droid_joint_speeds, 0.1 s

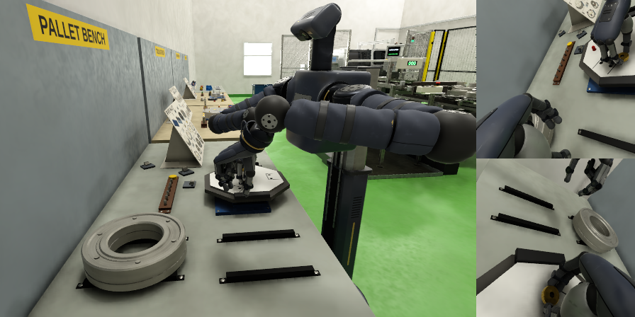R joints 63 18 -81 129 42 -83 56, 337 75 83, -5 2 -100, 66 75 -2, 23, tips 14 27 124, 24 65 126, 6 65 125, -10 43 56, -22 42 51. L joints 74 85 -69 117 106 -61 -26, 440 310 173, 0 0 -100, -58 82 0, 39, tips 15 -20 125, 23 -74 126, 6 -74 126, -10 -40 66, -21 -39 59. Torso joints 694. Base. Camera 603 918 463, -25 -91 -32, -96 27 0

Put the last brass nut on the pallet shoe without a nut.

[-0.09, -0.19, -0.04, 0.07, -0.37, -0.54, 0.67, 0.92, 0.000, 0.000, 0.000, 0.000, 0.000, 0.000, 0.000, 0.000, 0.000, 0.000, 0.000, 0.000, 0.000, 0.000, 0.000, 0.00, 0.00, 0.00, 0.00, 0.00, 0.00, 0.01, 0.59, 0.000, 0.000, 0.000, 0.000, 0.000, 0.000, 0.000, 0.000, 0.000, 0.000, 0.000, 0.000, 0.000, 0.000, 0.000, 0.000, 0.000, 0.000, 0.00]
